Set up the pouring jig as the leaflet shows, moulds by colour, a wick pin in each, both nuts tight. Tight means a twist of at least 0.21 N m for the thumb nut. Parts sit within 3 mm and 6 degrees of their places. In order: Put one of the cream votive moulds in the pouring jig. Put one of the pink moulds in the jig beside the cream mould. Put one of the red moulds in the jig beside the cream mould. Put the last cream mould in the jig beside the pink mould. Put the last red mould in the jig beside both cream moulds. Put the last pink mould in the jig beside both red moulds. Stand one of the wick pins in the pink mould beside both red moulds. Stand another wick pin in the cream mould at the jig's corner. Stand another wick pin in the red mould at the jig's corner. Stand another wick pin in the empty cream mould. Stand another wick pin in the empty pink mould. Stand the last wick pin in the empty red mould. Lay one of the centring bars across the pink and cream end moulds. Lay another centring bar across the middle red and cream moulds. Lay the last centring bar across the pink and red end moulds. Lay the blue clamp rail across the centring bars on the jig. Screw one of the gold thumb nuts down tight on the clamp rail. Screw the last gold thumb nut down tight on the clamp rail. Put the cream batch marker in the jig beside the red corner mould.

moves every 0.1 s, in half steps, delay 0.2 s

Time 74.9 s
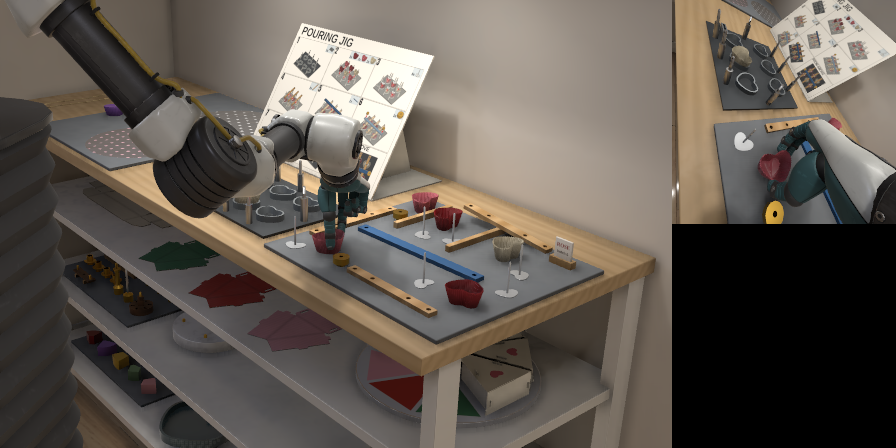C522 R501648611500600500514500599042t516517624i524572625m506574625r490540559l479540553e461587518

R493462507500510500500r499501499l500501499
R486456516500520500500
R478452525500530500500
R473450530500538500500r500501499
R471454534500540498500
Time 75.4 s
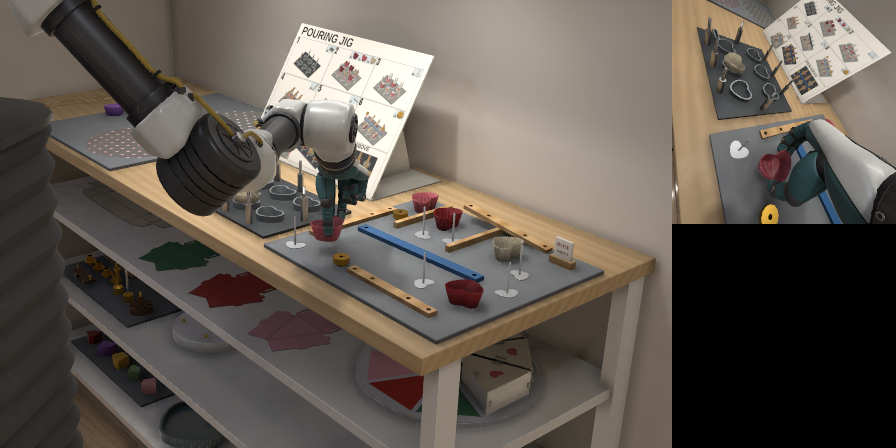C522 R500642612500600500521500598042t516517624i524572625m506574625r490542557l478541552e461586517

R471460534500540498500
R471474532500540500500
R471484532500540500500
R471492532498540500500
R473494534498540498500
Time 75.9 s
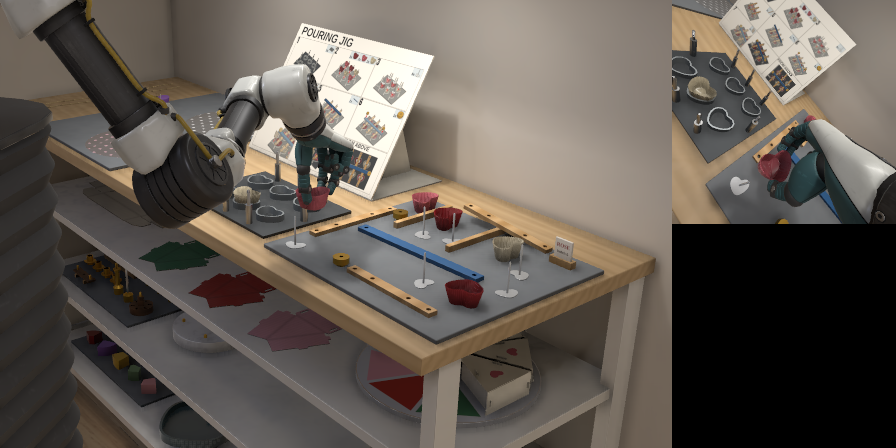C522 R494632620500600500553500585042t516517624i524572625m506574625r490543556l478541551e452595525

R471494534500540498500
R471496532500540498500
R471496530500540500500
R471496530498538500500
R471496532498540498500
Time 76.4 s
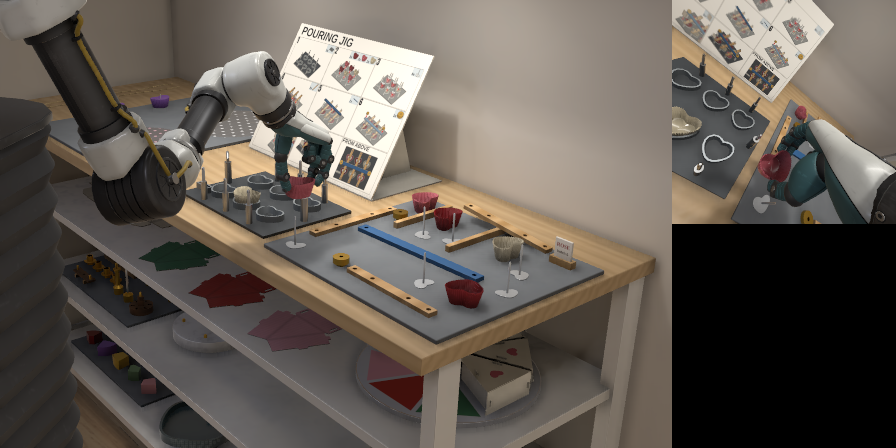C522 R487631629501600500580499560042t516517624i524572625m506574625r490543556l478541551e434602543

R471496532500540498500
R471500532500540498500
R471504532500540498500
R473510532500540498500
R473516530500538500500
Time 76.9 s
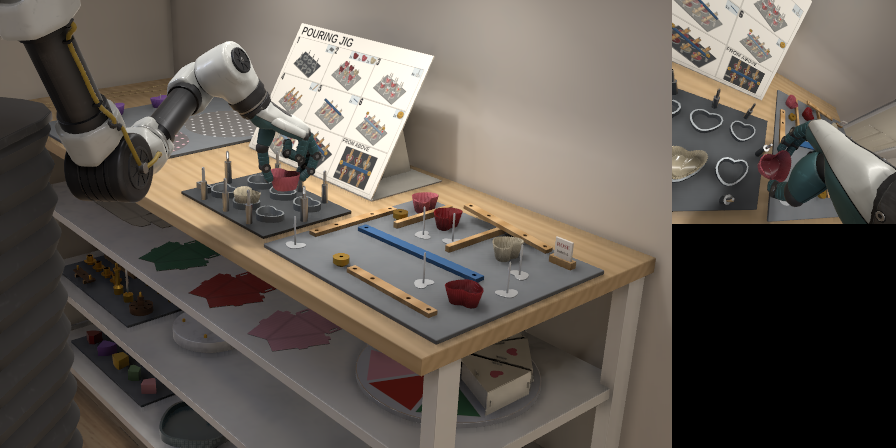C522 R480631637501600500596499528042t516517624i524572625m506574625r490543556l478541551e421601559

R474530527500534500500
R479544521500528500500
R484546514500520500500
R491538507500512500500
R494520501
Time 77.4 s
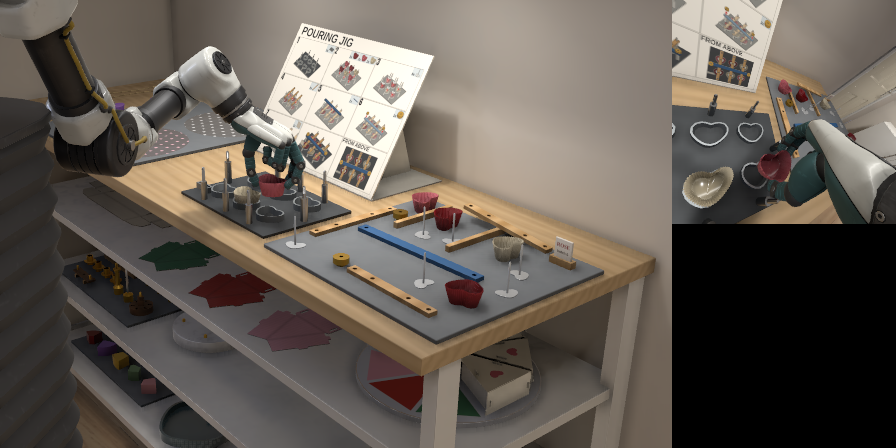C522 R474638644501600499600499497042t516517624i524572625m506574625r490543556l478541551e415596572

hold
R498496500
hold
hold
hold
hold
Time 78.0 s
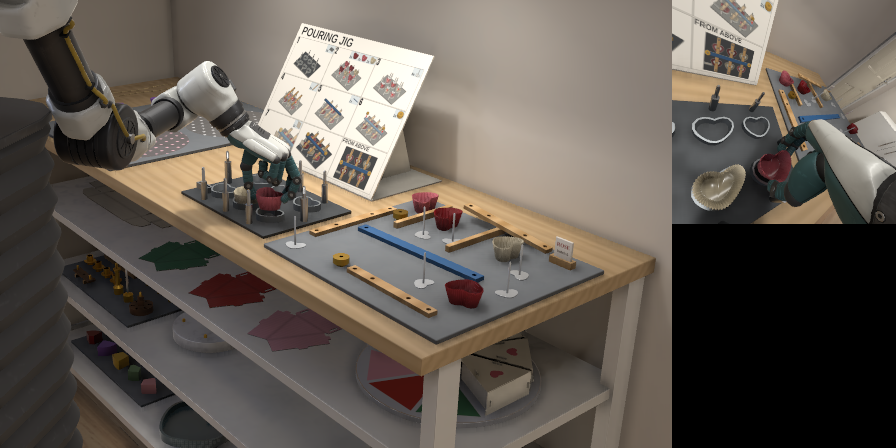C522 R473644645501600499600499491042t516517624i524572625m506574625r490543556l478541551e415595574

R498496498
hold
hold
R498496498
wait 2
R499506496500502498500
R497516495
R497522495
R498518498
